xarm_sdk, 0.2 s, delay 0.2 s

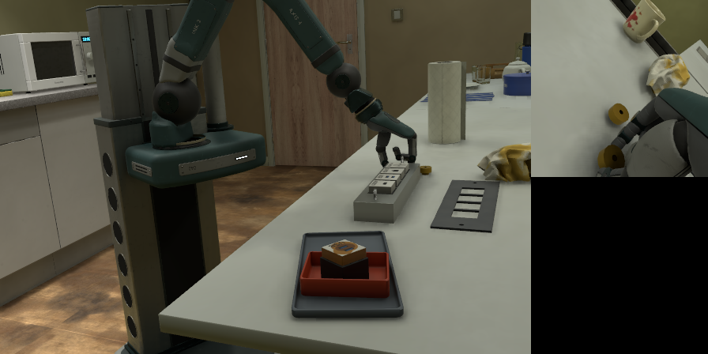R 421 353 18, 0 0 -100, 74 68 0, 12, tips 15 27 124, 15 65 125, 6 44 72. Base. Camera 1216 -565 318, -80 55 -24, 58 81 -8
arm.set_servo_cartesian([421.2, 352.6, 18.0, -180.0, -0.1, 132.5])
arm.set_gripper_position(107)
arm.move_thumb(15.1, 27.1, 124.0)
arm.move_index(15.4, 65.0, 125.0)
arm.move_middle(6.1, 43.5, 71.9)
base.move(0.0, 0.0, 0.0)

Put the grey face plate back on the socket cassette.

arm.set_servo_cartesian([421.1, 352.8, 33.2, -180.0, -0.1, 132.5])
arm.set_gripper_position(0)
arm.move_thumb(16.4, 38.0, 121.5)
arm.move_index(16.5, 54.7, 122.4)
arm.move_middle(6.1, 43.6, 67.5)
